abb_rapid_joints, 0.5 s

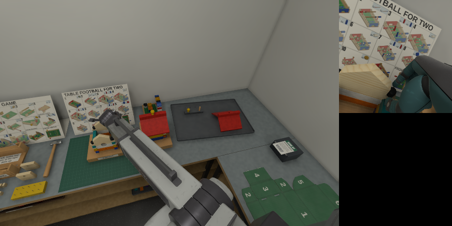R joints -7 81 93 -24 -45 57, 743 47 153, 16 15 -98, 82 -56 5, 8, tips 15 28 122, 15 68 123, 7 33 77, -8 29 71, -18 31 63. Torso joints 713. Base. Head -36 46. Camera 19 125 912, 56 -40 -72, -58 -81 0
MoveAbsJ [-6.8,80.8,93.3,-24.4,-45.1,56.9], vmax, fine, tool0;
g_MoveTo 8.0;
Set_thumb [14.7,27.7,121.9];
Set_index [15.2,68.1,122.8];
Set_middle [6.9,33.2,77.3];
Set_ring [-8.2,29.2,71.0];
Set_little [-17.6,30.6,62.6];
Set_torso [713.4];
Set_base [0.0,0.0,0.0];
Set_head [-35.6,46.3];

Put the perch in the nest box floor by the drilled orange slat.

MoveAbsJ [-6.8,83.0,90.2,-23.6,-47.1,55.6], vmax, fine, tool0;
g_MoveTo 9.6;
Set_thumb [14.9,27.3,122.0];
Set_index [15.2,68.1,122.7];
Set_middle [5.9,35.9,85.0];
Set_ring [-9.1,31.3,77.6];
Set_little [-17.2,32.0,68.3];
Set_head [-35.5,46.4];
